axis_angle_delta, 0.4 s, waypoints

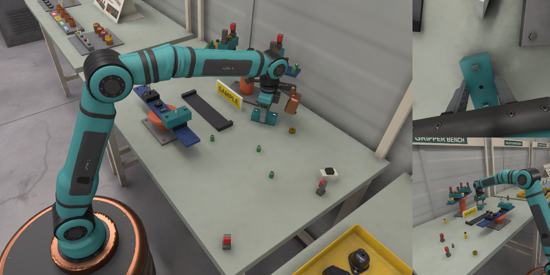R 846 -34 24, 0 0 -100, 74 67 0, 44. Base. Camera 221 -806 787, 32 67 -67, 90 -44 0

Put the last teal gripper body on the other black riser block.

position: -0.5 0.3 3.5; rotation: 0.00 0.09 1.00 1.0; gripper: 3.4
base: 0.0 0.0 0.0
